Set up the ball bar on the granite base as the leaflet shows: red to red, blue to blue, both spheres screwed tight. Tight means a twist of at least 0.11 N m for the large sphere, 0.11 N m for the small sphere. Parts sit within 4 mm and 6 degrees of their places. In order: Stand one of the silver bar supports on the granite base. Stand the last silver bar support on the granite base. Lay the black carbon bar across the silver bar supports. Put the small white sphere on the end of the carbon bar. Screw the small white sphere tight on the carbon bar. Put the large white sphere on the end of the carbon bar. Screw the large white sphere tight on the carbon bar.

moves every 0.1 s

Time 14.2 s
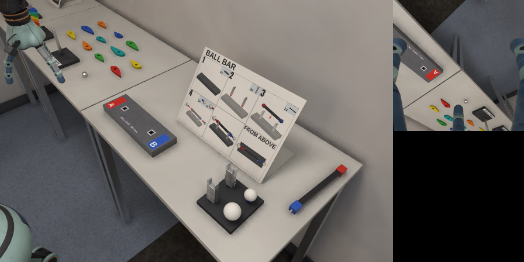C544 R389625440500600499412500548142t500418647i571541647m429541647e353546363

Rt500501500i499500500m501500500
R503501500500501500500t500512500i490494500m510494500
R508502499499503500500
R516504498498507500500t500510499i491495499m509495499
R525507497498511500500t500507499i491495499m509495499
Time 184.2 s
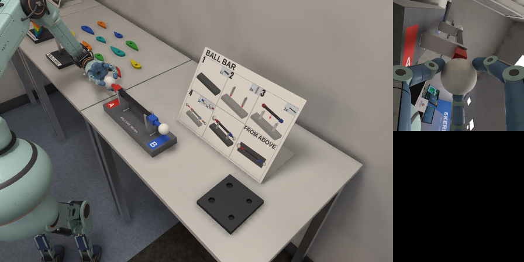C544 R417678500564500423489401492045t500470647i526515647m473515646e360603508

R500500500499500502500t500498500i502501500m498501500
R500500499497500504500t500496500i503502500m497502500
R500500499486500516500t500494500i505503500m495503500
R500500500474500530500m497502500
R500500500470500536500i502502500
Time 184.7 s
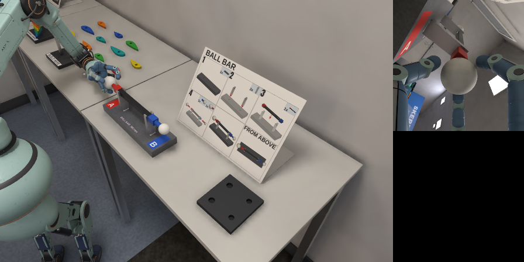C544 R417678500564500423522404518057t500464647i532518647m468518647e360603508

R500500500469500536500
R500500500469499536500
R500500500468499537500
R500500500469500536500
R500500500469500536500
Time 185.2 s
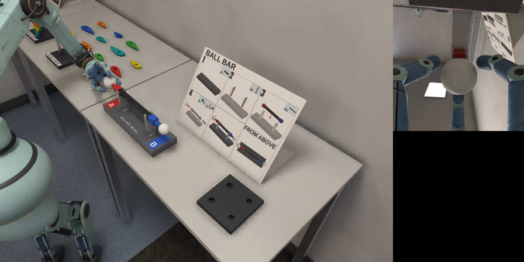C544 R417678500564500423569456558057t500463647i532519647m469518647e360603508

R500500500469500536500
R500500500468500537500
R500500500468500537500
R500500500468500537500t500506500i494497500m505497500
R500500500469500536500i491494500m509495500
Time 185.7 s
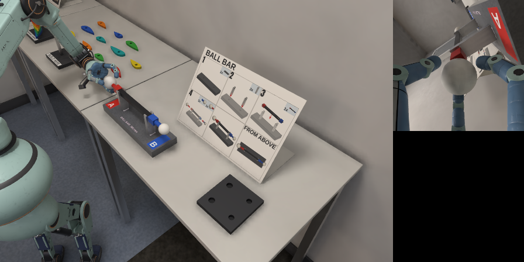C544 R417678500564500423565553554052t500466647i529517647m471517647e360603508

R500500500470499534500t500506500i495497500m504498500
R500500500482499521500t500506500m500501500
R500500500494500507500t500505498i495496498m505498498
Rt500508496i489492495m513494495
Rt500512495i483489492m520490492
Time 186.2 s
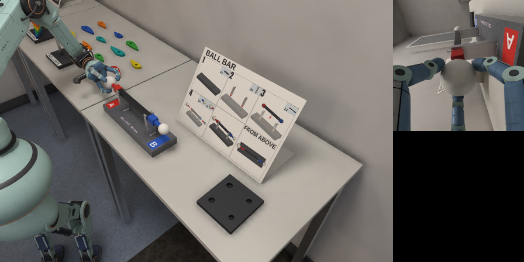C544 R417678500564500423548578540045t500470646i525515647m472515646e360603508

R500500501501500499500t500513495
R499500501507500492500
R499500500514500484500
R500500500517500481500i483491493
R500500500517500480500i482492493
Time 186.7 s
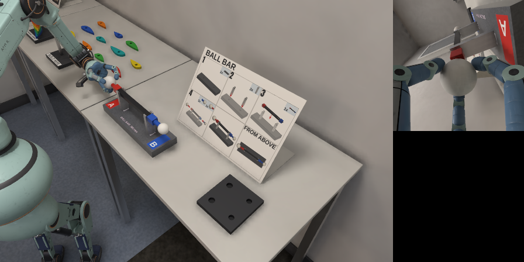C544 R417678500564500424564555554043t500471646i526513646m475516646e360603508

R500500500517501480500
R500500500517500481500i481494493m515489493
R501501500513500485500
R500500500493500507500
R500500501489500513500i479497493m514487494
